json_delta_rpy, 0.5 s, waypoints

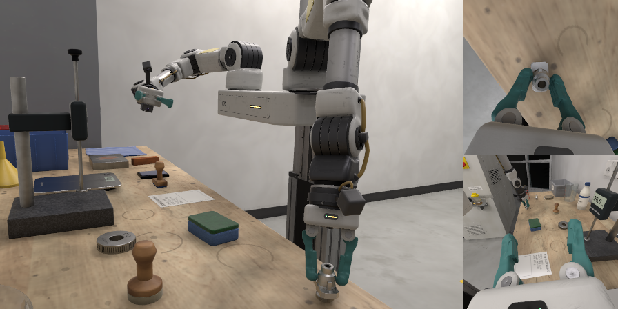R 389 -70 254, 7 99 -7, 97 -5 22, 72. L 306 565 38, 22 26 -94, 75 -67 0, 23. Camera 640 931 289, -43 -88 -18, -90 44 2

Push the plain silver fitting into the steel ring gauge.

{"right": {"position": {"x": 0.1, "y": 0.5, "z": 0.0}, "rotation": {"roll": 0.1, "pitch": 0.0, "yaw": 0.0}}, "left": {"position": {"x": 7.8, "y": -9.3, "z": 23.9}, "rotation": {"roll": -0.5, "pitch": -0.3, "yaw": -1.0}, "grip": 0.00}}
